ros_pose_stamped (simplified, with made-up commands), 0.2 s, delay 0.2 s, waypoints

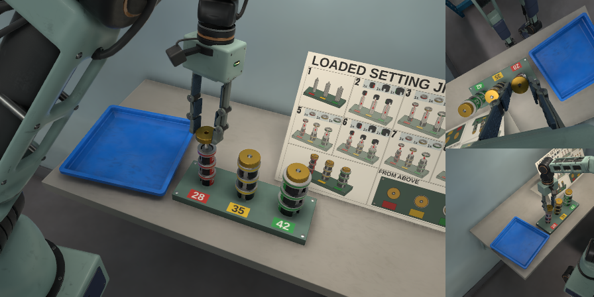R 392 -195 183, -15 5 -99, 38 93 -1, 43. Base. Camera -133 -333 653, 70 14 -70, 22 -98 2
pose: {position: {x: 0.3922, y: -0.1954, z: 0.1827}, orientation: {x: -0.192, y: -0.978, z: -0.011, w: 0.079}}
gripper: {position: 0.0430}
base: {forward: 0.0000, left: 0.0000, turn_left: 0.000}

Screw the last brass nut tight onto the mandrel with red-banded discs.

pose: {position: {x: 0.3921, y: -0.1960, z: 0.1742}, orientation: {x: -0.192, y: -0.978, z: -0.011, w: 0.079}}
gripper: {position: 0.0337}
base: {forward: -0.0003, left: 0.0000, turn_left: 0.000}
